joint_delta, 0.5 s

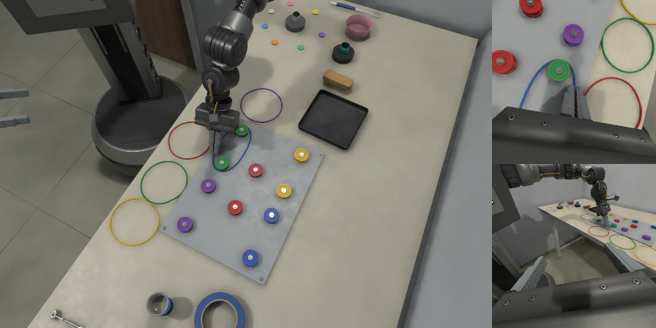R joints 72 46 -63 106 -46 38 -130, 482 -90 157, -21 93 -29, 93 28 23, 110. L joints 100 59 -106 100 -53 -4 -76, 607 378 16, 44 -22 -87, -45 -89 0, 2. Torso joints 570. Camera 1096 424 843, -46 4 -89, 15 99 -3

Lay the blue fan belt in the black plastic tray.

L500425518487442397729498
